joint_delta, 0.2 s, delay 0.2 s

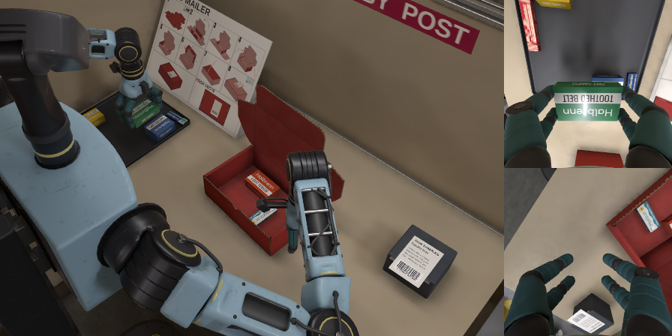R joints 43 51 -47 121 67 -106 6, 403 -208 966, 0 0 -100, 65 76 0, 40, tips 18 -28 131, 19 28 131, -19 28 131, -19 -28 131. L joints 43 84 -60 111 79 -76 -145, 393 400 911, 0 1 -100, 99 14 0, 83, tips 18 49 131, 19 -50 132, -19 -50 132, -19 50 132. Torso joints 753. Base. Camera -88 -618 1919, 43 49 -76, 75 -66 0

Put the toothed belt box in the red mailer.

R499501500501500501500500t500499500i500500500m500500500r500500500 L563264472527397368689485t500488500i500520500m500521500r500480500
